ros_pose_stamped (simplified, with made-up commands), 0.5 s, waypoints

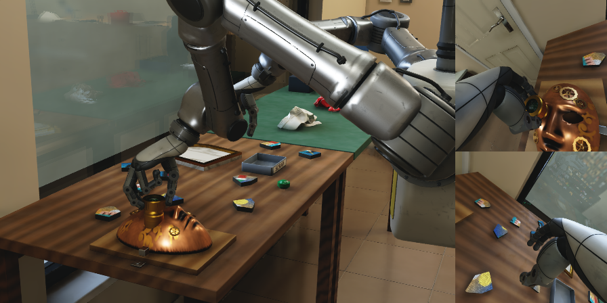R 562 -331 989, 0 0 -100, 100 -10 0, 58, tips 13 14 134, 26 88 135, 6 87 136, -11 43 72. L 615 33 917, 0 -1 -100, -84 -55 1, 40, tips 14 -21 134, 26 -77 135, 6 -77 135, -11 -46 60. Base. Camera 46 1140 1389, 33 -90 -28, -94 -35 2
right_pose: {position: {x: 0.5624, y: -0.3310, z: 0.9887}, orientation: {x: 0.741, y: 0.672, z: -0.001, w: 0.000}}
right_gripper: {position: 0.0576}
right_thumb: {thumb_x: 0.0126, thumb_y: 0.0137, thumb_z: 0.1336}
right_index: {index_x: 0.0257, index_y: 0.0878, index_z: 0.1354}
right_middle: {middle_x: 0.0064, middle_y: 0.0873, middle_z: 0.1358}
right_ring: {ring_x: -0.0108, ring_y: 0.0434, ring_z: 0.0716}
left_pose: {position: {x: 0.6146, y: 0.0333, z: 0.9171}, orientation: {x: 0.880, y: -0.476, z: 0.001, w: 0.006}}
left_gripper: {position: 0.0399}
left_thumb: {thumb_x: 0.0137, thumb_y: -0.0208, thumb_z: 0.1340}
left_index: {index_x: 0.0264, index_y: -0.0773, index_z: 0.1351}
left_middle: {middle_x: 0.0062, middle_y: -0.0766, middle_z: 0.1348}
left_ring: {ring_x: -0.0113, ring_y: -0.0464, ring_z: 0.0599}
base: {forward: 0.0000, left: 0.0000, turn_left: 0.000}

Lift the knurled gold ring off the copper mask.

right_pose: {position: {x: 0.5625, y: -0.3312, z: 0.9884}, orientation: {x: 0.740, y: 0.672, z: -0.001, w: 0.001}}
right_gripper: {position: 0.0578}
right_thumb: {thumb_x: 0.0130, thumb_y: 0.0135, thumb_z: 0.1336}
right_index: {index_x: 0.0257, index_y: 0.0879, index_z: 0.1354}
right_ring: {ring_x: -0.0108, ring_y: 0.0441, ring_z: 0.0712}
left_pose: {position: {x: 0.6141, y: 0.0325, z: 0.9218}, orientation: {x: 0.904, y: -0.427, z: -0.001, w: 0.000}}
left_gripper: {position: 0.0250}
left_thumb: {thumb_x: 0.0167, thumb_y: -0.0598, thumb_z: 0.1210}
left_index: {index_x: 0.0234, index_y: -0.0597, index_z: 0.1301}
left_middle: {middle_x: 0.0066, middle_y: -0.0596, middle_z: 0.1282}
left_ring: {ring_x: -0.0112, ring_y: -0.0465, ring_z: 0.0599}
base: {forward: -0.0001, left: 0.0001, turn_left: 0.000}
